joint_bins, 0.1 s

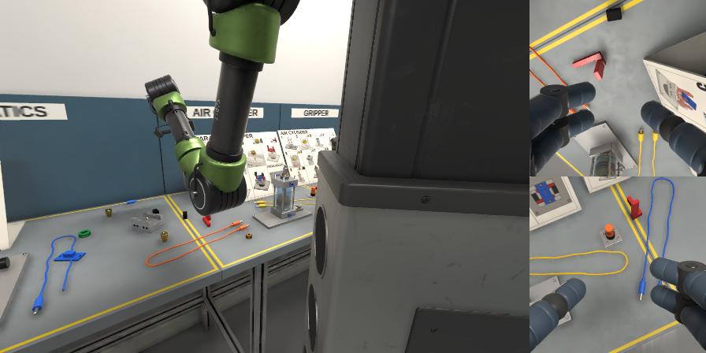R joints -9 8 127 47 -99 88, 547 -51 241, 60 21 -78, 33 -94 0, 48, tips 0 -33 146, 12 32 146, -12 32 147. L joints 46 12 122 32 -103 162, 426 469 197, 3 -20 -98, 99 14 0, 34, tips 0 26 146, 12 -25 146, -12 -25 146. Torso joints 645. Base. Camera -321 164 388, 95 7 -29, 8 -100 3

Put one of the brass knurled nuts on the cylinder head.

128 128 128 128 128 128 97 128 128 128 128 128 128 128 128 128 134 130 119 125 135 124 69 128 128 128 128 128 128 128 128 128 128 128 128 128
